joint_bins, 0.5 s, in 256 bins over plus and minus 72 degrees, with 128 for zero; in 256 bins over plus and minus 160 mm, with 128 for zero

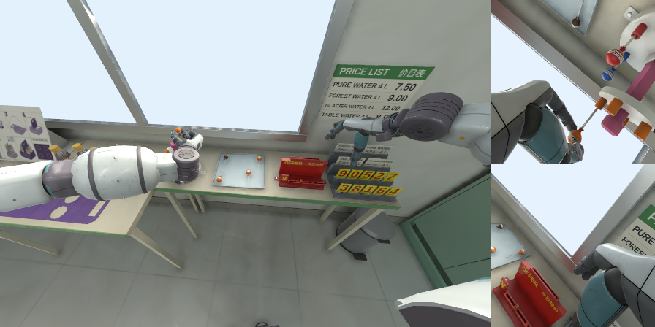R joints 61 95 -51 127 -117 44 -143, 569 -438 264, 10 1 -99, 98 15 10, 119, tips 21 -14 152, 30 130 154, 6 130 154. L joints 94 44 -102 114 -14 -76 -6, 791 183 248, 78 62 9, -61 71 35, 9, tips 22 -37 152, 24 -79 155, 9 -55 78. Torso joints 509. Base. Camera 174 -12 679, 67 -10 -74, -15 -99 0

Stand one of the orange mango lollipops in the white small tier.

128 128 128 128 128 128 128 255 128 128 128 128 128 128 128 128 128 126 128 128 127 126 128 129 0 128 128 128 128 128 128 128 128 128 128 128 128 128
